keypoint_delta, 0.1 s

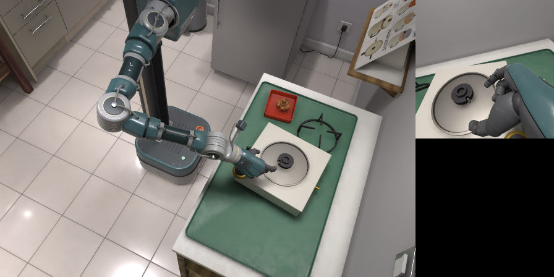R 235 1059 558, 56 69 47, 64 0 -77, 44, tips 15 6 124, 15 88 125, 6 43 74, -10 40 66, -22 39 59. Base. Camera 1216, 3 85 52, 100 -3 0

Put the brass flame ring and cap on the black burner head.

R457501504525498483506499480t500500500m500500499r500500500l500501500 B500500500
